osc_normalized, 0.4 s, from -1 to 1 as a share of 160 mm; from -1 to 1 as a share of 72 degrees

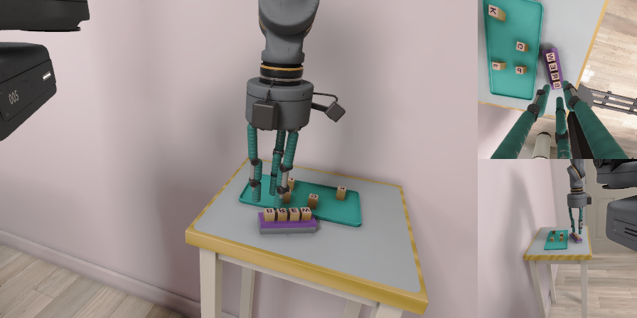R 497 6 76, 0 0 -100, 34 -94 0, 32. Base. Camera 311 -416 361, 26 86 -43, 96 -27 4

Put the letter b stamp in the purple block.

[0.006, -0.002, 0.206, 0.000, 0.000, 0.000, 0.51, 0.000, 0.000, 0.000]
